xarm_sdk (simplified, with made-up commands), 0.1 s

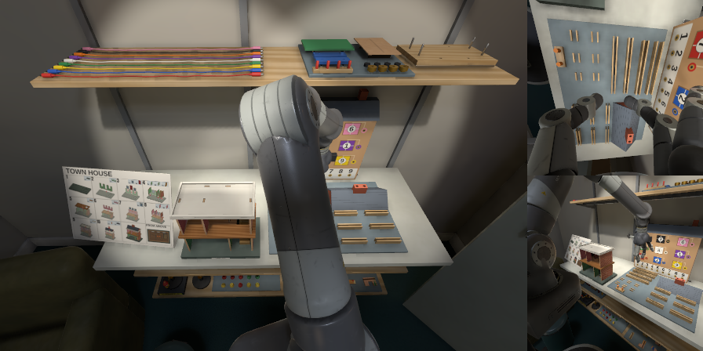R 591 -232 217, 11 -3 -99, 95 -28 11, 36, tips 0 -33 176, 30 121 160, 0 26 178, -30 124 158. Base. Camera 19 132 889, 68 -21 -70, -30 -96 0
arm.set_servo_cartesian([590.7, -232.3, 216.7, 173.4, -0.3, 73.4])
arm.set_gripper_position(200)
arm.move_thumb(0.0, -33.2, 175.6)
arm.move_index(30.3, 121.1, 160.3)
arm.move_middle(0.0, 26.0, 177.6)
arm.move_ring(-30.3, 123.9, 157.8)
base.move(0.0, 0.0, 0.0)

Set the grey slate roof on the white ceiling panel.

arm.set_servo_cartesian([591.5, -264.0, 205.6, 173.0, -0.3, 73.4])
arm.set_gripper_position(214)
arm.move_thumb(0.0, -31.3, 175.1)
arm.move_index(30.3, 125.5, 156.7)
arm.move_middle(0.0, 29.6, 178.4)
arm.move_ring(-30.3, 124.9, 156.8)
base.move(-0.1, 0.0, 0.0)
